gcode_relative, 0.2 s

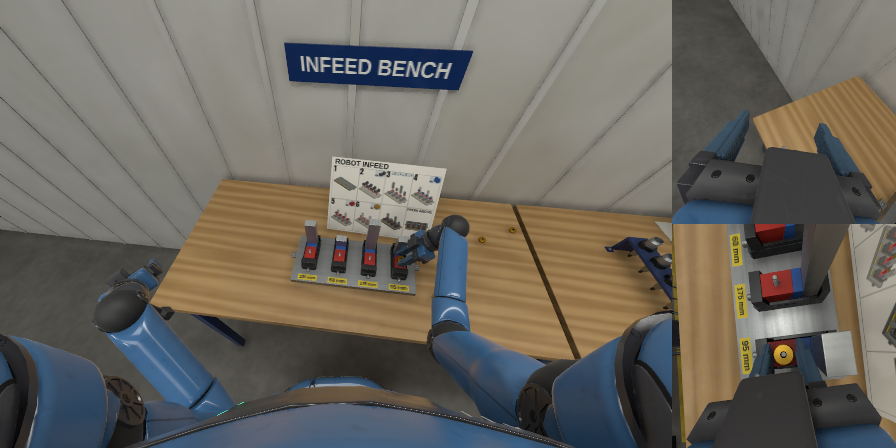R 529 -246 86, 5 50 -87, 99 -10 -1, 33. L 394 507 265, 58 55 -60, 71 -70 5, 94. Base. Camera 106 -2 851, 61 -2 -80, -3 -100 0

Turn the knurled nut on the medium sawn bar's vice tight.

T1 G91 G1 X-0.4 Y0.0 Z0.5 A0.2 B0.1 C-14.7 S0.0
